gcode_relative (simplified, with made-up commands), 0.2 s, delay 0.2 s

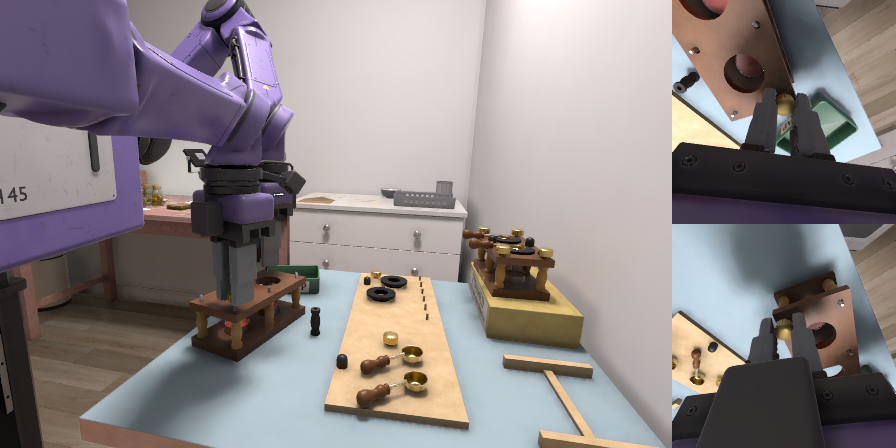R 360 -4 89, 0 0 -100, -87 50 0, 18. L 353 146 89, -1 0 -100, -64 77 0, 18. Base. Camera 535 -414 263, -12 97 -20, 99 13 2

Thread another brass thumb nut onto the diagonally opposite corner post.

T1 G91 G1 X0.0 Y0.6 Z-0.3 A0.3 B-0.4 C-22.0 S9.0
T2 G91 G1 X-0.2 Y-0.1 Z-0.1 A-0.2 B-0.3 C-21.8 S9.2
